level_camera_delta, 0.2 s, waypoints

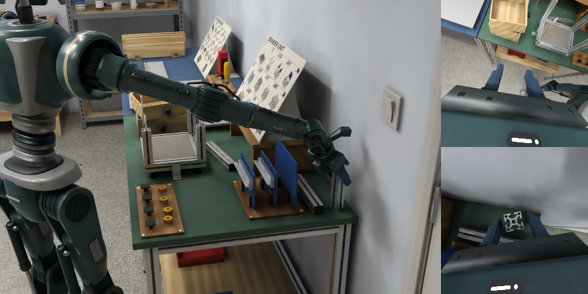R 341 720 1388, 48 82 31, 55 0 -84, 54. L -614 491 1892, 62 76 18, 27 0 -96, 46. Base. Camera 1641, -1 41 91, 100 2 0

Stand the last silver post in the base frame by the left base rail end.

R500500500500499500449 L500499501499500500500 B500500500
